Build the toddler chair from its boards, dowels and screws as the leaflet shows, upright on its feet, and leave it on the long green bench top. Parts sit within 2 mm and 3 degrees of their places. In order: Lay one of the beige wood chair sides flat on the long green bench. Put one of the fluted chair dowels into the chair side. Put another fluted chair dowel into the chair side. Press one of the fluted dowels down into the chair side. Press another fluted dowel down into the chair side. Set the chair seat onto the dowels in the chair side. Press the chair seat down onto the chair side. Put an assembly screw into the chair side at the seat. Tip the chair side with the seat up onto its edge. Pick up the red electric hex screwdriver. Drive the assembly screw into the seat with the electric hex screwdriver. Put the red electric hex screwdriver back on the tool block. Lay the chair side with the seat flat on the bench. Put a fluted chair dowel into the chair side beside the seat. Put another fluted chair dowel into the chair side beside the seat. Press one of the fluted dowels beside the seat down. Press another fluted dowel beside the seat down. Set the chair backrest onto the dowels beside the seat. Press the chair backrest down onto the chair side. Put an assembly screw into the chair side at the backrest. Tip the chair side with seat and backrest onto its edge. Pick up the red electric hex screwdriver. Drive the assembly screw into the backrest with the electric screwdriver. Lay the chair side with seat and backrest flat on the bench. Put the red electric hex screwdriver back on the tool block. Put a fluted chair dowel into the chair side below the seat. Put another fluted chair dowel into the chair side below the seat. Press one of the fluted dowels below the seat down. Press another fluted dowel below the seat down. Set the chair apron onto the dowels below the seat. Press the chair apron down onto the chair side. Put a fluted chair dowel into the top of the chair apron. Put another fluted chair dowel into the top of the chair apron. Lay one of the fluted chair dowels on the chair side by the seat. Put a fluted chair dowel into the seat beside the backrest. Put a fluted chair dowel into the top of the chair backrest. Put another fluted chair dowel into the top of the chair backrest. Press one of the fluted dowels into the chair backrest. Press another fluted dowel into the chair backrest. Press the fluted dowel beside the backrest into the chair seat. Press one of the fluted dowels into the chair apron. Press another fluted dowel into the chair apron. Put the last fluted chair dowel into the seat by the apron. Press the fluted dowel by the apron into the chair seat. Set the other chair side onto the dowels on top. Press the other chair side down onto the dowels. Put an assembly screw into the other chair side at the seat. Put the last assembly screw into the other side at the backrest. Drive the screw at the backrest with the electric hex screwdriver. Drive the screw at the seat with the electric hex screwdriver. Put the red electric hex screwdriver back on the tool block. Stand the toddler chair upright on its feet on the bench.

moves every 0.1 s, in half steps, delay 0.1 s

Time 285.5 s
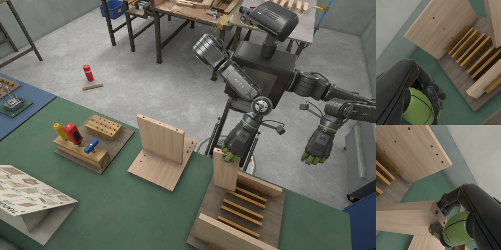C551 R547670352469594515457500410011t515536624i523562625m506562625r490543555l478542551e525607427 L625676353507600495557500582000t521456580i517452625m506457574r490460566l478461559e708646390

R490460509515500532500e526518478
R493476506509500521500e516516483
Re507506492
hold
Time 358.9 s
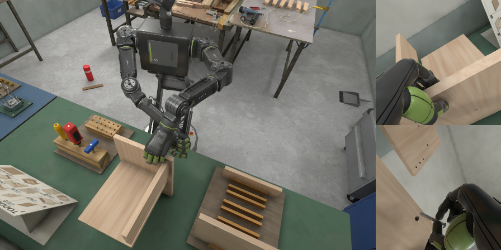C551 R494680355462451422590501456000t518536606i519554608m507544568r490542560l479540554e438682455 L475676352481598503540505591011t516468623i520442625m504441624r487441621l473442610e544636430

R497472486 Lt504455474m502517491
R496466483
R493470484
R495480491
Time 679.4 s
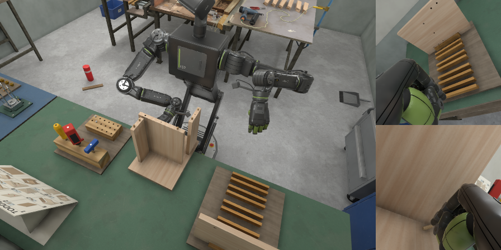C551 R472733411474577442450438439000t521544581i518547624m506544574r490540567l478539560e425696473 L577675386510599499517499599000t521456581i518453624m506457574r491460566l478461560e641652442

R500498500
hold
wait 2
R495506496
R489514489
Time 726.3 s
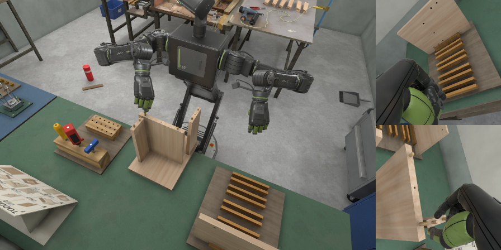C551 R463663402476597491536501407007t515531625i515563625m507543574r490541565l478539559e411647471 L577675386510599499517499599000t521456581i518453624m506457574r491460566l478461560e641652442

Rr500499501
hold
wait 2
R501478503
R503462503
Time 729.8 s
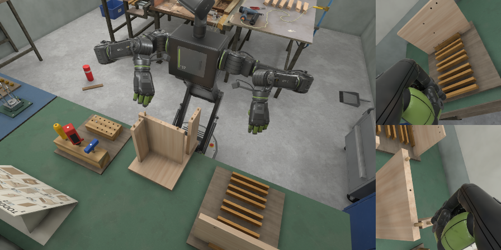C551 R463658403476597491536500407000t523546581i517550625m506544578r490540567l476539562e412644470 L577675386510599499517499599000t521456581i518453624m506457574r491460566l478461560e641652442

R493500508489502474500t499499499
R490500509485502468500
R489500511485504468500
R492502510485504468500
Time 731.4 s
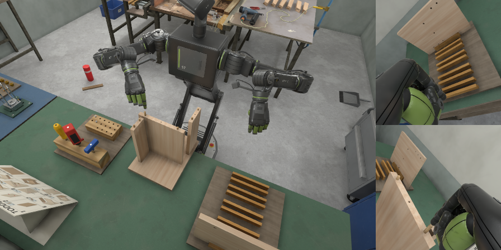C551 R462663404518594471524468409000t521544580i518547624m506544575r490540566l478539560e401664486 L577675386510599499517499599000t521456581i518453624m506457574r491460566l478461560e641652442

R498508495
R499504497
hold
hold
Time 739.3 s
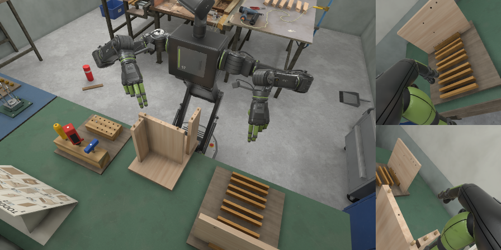C551 R462650403518594471524467409096t515488623i524606624m507606626r490540566l478539560e403658481 L577675386510599499517499599090t515506625i521399626m506402626r491460566l478461560e641652443

hold
Li500497499
B501502500
B503509500
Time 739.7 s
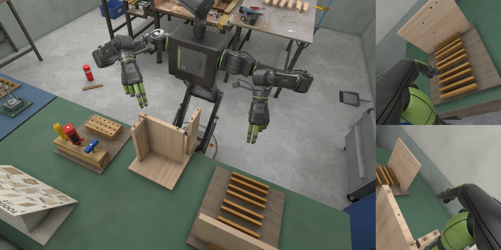C551 R462650403518594471524467409096t515488623i524606624m507606626r490540566l478539560e403658481 L577675386510599499517499599096t515512623i524396625m506393625r491460566l479461560e641652443

B506520501
B509530501
R511498494501500503500 B512538501
B514546502
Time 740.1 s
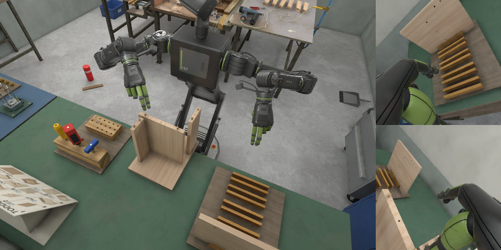C551 R466650398519594471524467409096t515488623i524606624m507606626r490540566l478539560e409658476 L582674382511599499517500599096t515512623i524394624m506393625r491460566l479461560e647652438

B516552502
B518555502
B518557502
B518557502
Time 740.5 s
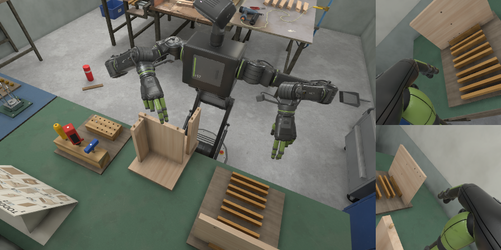C551 R485650382518594471525467409096t515488623i524606624m507606626r490540566l478539560e426658460 L601675366510599499516499599096t515512623i524394624m506393625r491460566l479461560e664652423

B517554502
B516550502
B514545502
B512538501
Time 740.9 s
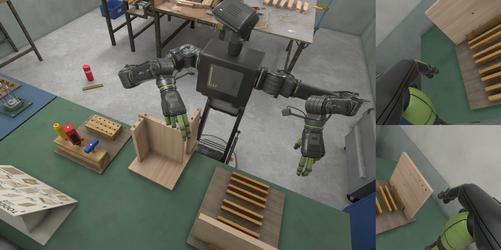C551 R505650365518594472526468409096t515488623i524606624m507606626r490540566l478539560e444658443 L620675350510599499516499599096t515512623i524394624m506393625r491460566l479461560e683652407

B509529501
B506519501
B503509500
hold
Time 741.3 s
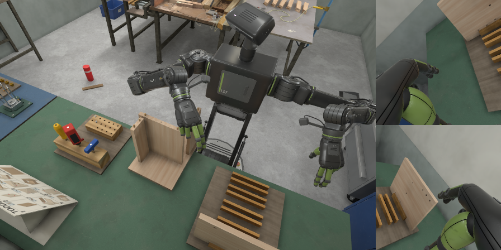C551 R515650355518594472526468409096t515488623i524606624m507606626r490540566l478539560e454658434 L631675341510599499515499599096t515512623i524394624m506393625r491460566l479461560e694652398

hold
hold
hold
hold
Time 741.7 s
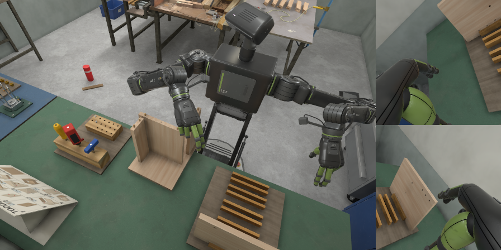C551 R514650356518594471526467409096t515488623i524606624m507606626r490540566l478539560e455658433 L630675341511599499516499599096t515512623i524394624m506393625r491460566l479461560e694652398

hold
hold
hold
hold
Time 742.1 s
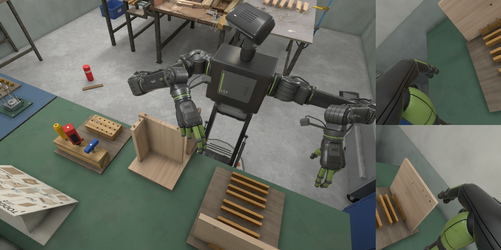C551 R515650355518594472526468409096t515488623i524606624m507606626r490540566l478539560e455658433 L631675340510599499515499599096t515512623i524394624m506393625r491460566l479461560e694652398

hold
hold
hold
hold
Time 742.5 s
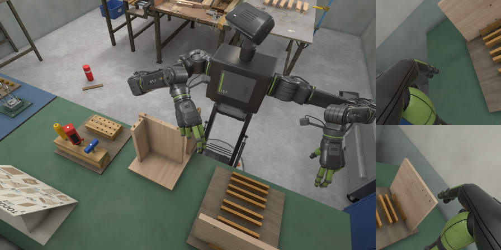C551 R515650355518594471526467409096t515488623i524606624m507606626r490540566l478539560e455658433 L631675341510599499516499599096t515512623i524394624m506393625r491460566l479461560e694652398

hold
hold
hold
L499498502
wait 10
L470494467498504495500t500486502i500508501m500509500
L442490429497508490500t500483502i500512501m500512500
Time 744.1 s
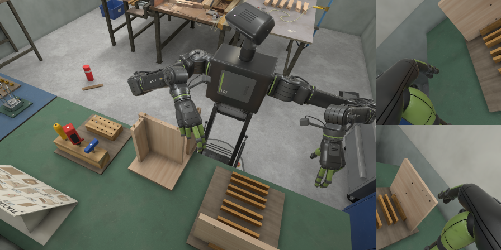C551 R515650355518594471526467409096t515488623i524606624m507606626r490540566l478539560e455658433 L631675340511599499516499599096t515512623i523395624m506394625r491460566l479461560e694652398

L427490413497510490500t500485501i500513501m500511500
L427490414496510490500t500489500i500511500m500512500
L430488416496510490500t500489500i500511500m500512500
L433488419496510490500t500488500i500510500m500512500e430474433
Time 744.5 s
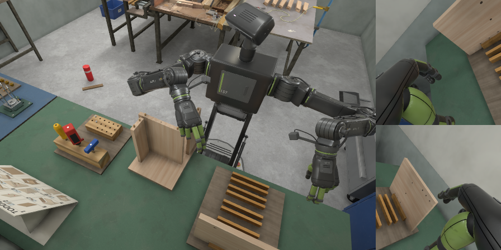C551 R515650355518594471526468409096t515488623i524606624m507606626r490540566l478539560e455658433 L618674323517598497522499598070t515494625i523410626m506408626r491460566l479461560e682647379

L433488419494510489500t500495500i500511500m500512500
L432486417493510491500t500498500i500504500m500505500
L431490414495510491500t500498500i500505500m500505500
L431490414494510489500t500497500
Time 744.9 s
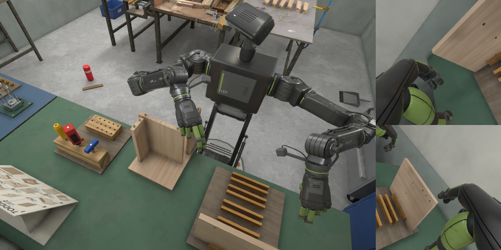C551 R515650355518594471526467409096t515488623i524606624m507606626r490540566l478539560e455658433 L602671302525597493530500595047t515484625i523422626m506422626r491460566l479461560e666642366

L430490416494512489500t501488498i500508499m500507498r499499499l500500499
L432490417494512489500t500499500i500501500m500501500r499500500e400486464
L435494416494510489500e395486473
L440498420493510491500
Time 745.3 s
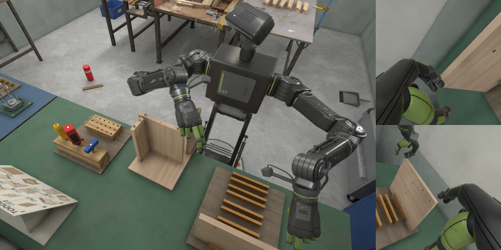C551 R515650355518594471526467409096t515488623i524606624m507606626r490540566l478539560e455657433 L587670283532594488538499593037t515478624i523427625m506426625r490460566l478461559e645640356

L463500453t500502500
L487496484496502499500
hold
hold
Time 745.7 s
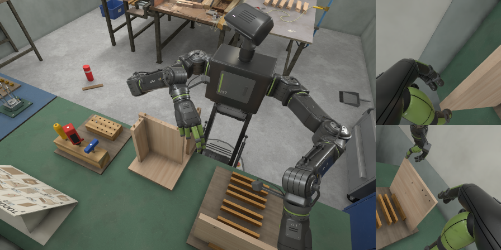C551 R515650355518594471526467409096t515488623i524606624m507606626r490540566l478539560e455658433 L580670274534593485541500591041t515482625i523425626m506425626r490460566l478461559e630639353

L503498503
hold
hold
hold
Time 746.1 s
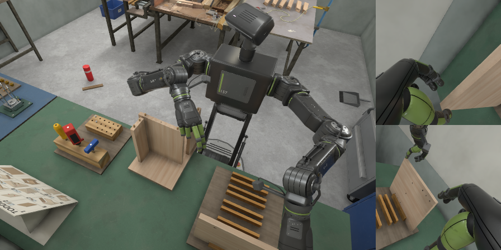C551 R515650355518594471526467409096t515488623i524606624m507606626r490540566l478539560e455658433 L580670274534593484541500591041t515482624i523425626m506425626r490460566l478461559e631639353

L509528495
L518558488
L525570486
R502498501 L523562490
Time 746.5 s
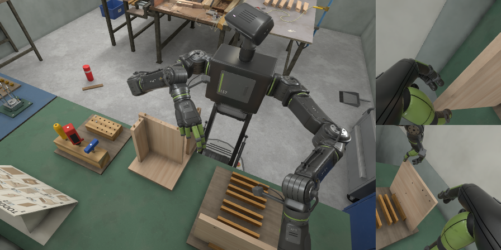C551 R515650355518594471526467409096t515488623i524606624m507606626r490540566l478539560e455658433 L583678272534593484541500591041t515482624i523425626m506425626r490460566l478461559e632642353

L515538495
hold
hold
L500496504t500495500i500506500m500505500
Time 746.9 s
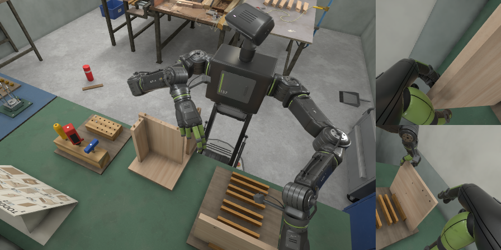C551 R515650355518594471526467409096t515488623i524606624m507606626r490540566l478539560e455658433 L585686271534593484541500591041t515482624i523425626m506425626r490460566l478461559e634647353

hold
Lt500495500i500506500m500506500
Lt500495500i500506500m500506500
Lt500496500i500506500m500505500
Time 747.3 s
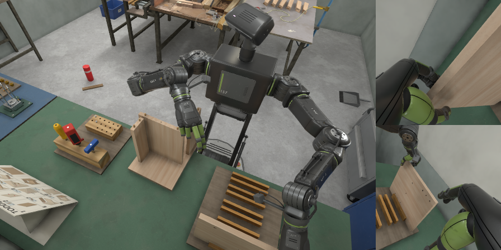C551 R515650355518594471526467409096t515488623i524606624m507606626r490540566l478539560e455658433 L585685271534593484541500591030t515476625i523432626m506431626r490460566l478461559e635647353

Lt500495500i500506500m500506500
Lt500495500i500507500m500506500
Lt500495500i500501500m500506500
Lt500495500m500506500
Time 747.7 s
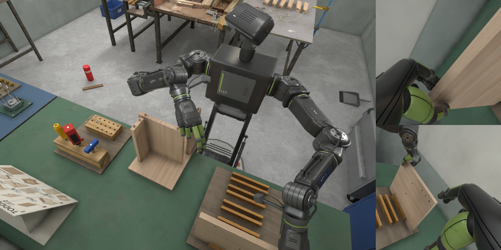C551 R515650355518594471526467409096t515488623i524606624m507606626r490540566l478539560e455658433 L585685271534593484541500591017t515471625i524439626m506439626r490460566l478461559e635647353

Lt500498499i500503499m500501499
Lt502479493i498514496m500510495r500499498l501500499
Lt505461481i496523491m499519489r500500497l501500497
Lt507450468i495527486m498525484
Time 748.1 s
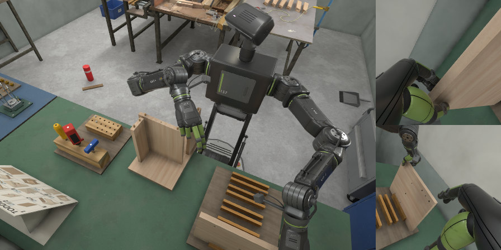C551 R515650355518594471526467409096t515488623i524606624m507606626r490540566l478539560e455658433 L585686271534593484541500591013t515469624i523441626m506441625r490460565l479461559e635647353

Lt508451469i497527486m498524485r500500497l501500497
L501496503i498528486m498525485r500500497
L499496502l500500498
Lt507452469r500499497l500500498
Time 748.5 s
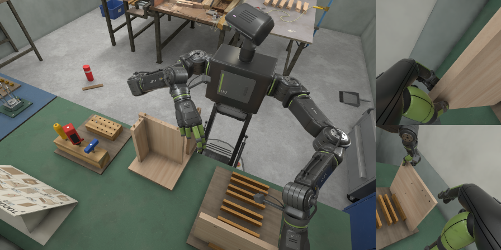C551 R515650355518594471526467409096t515488623i524606624m507606626r490540566l478539560e455658433 L585686270534593484541500591011t516467624i523441626m507441625r490460561l479461555e635647353

L498498499
Lr500499497l500499498
hold
L499498502
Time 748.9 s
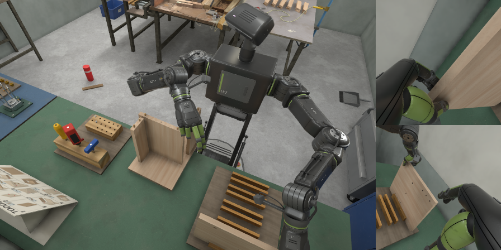C551 R515650355518594471526467409096t515488623i524606624m507606626r490540566l478539560e455658433 L585686270534593484541500591011t516467624i523441626m507441625r490459558l478460553e634647353

L498498499r500499499l500499499
L497492501499500497500
L491462505494500487500
L486430507489500474500t507452470r500499499l500499499e464458503
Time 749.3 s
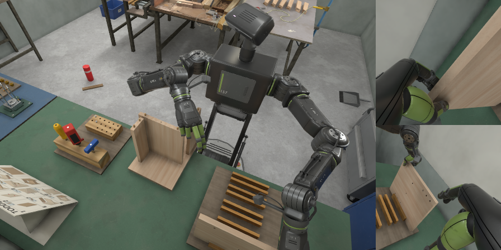C551 R515650355518594471526467409096t515488623i524606624m507606626r490540566l478539560e455658433 L585685270536592484541500591011t516467624i523441626m507441625r490459557l478459552e633647353

L483410510483500467500
L481408514484500465500
L481418514486500466500
L485430511485500468500
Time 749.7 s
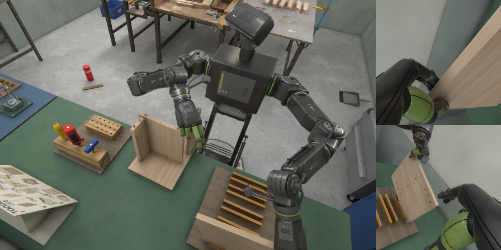C551 R515650355518594471526467409096t515488623i524606624m507606626r490540566l478539560e455657433 L581668271556579475541500591011t516467624i523441626m507441625r490458556l478458551e625638353

L485444511485500468500
L483452510484500465500
L482458512484500465500
L481464514485500468500
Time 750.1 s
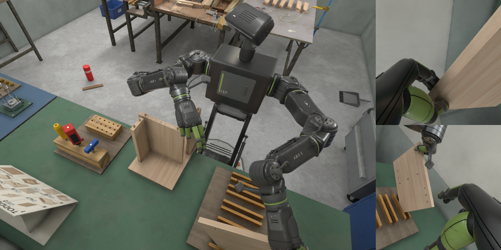C551 R515650355518594471526467409096t515488623i524606624m507606626r490540566l478539560e455657433 L579657272573559467542500591011t516467624i523441626m507441625r490458556l478458551e617633354

L482470512485498468500
L484470513485498468500e458492509
L487456512486500471500e463484511
L489434511488500476500
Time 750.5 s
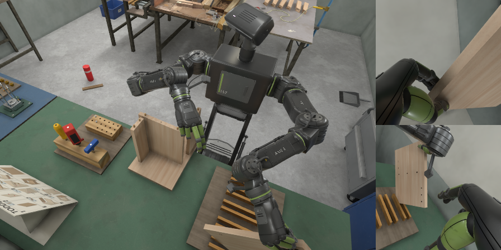C551 R515650355518594471526467409096t515488623i524606624m507606626r490540566l478539560e455657433 L575651273585536462541500591011t517467624i523441626m507441625r490458556l478458551e609631356

L494418509493500484500
L497414507
L498442506
hold
